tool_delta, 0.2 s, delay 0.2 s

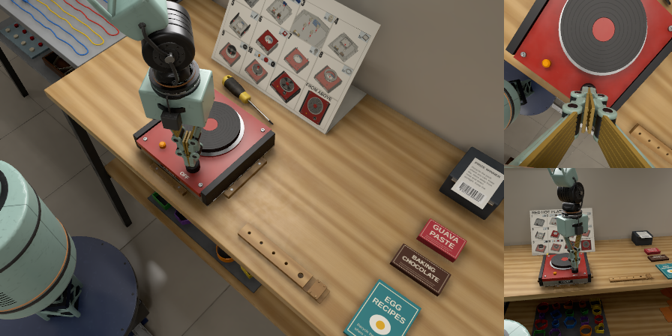R -139 839 580, 0 100 0, 98 0 -21, 0. Base. Camera 947, 0 84 55, 100 0 0

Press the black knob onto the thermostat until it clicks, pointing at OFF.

R500500510500500500501 B500500500
